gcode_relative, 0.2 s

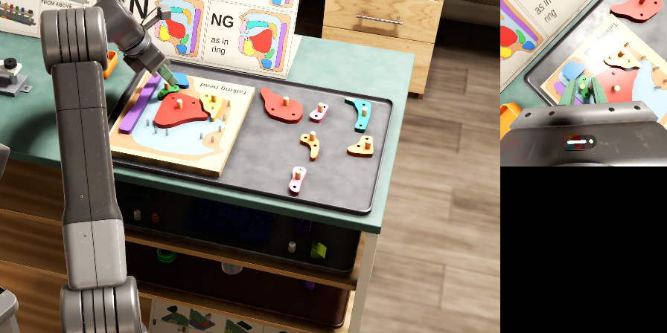R 634 374 75, 49 -18 -86, -32 -95 1, 29. Base. Camera -416 -621 1168, 59 43 -69, 60 -80 2

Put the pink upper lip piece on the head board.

G91 G1 X16.1 Y-26.4 Z8.0 A0.2 B-0.1 C-5.8 S29.5
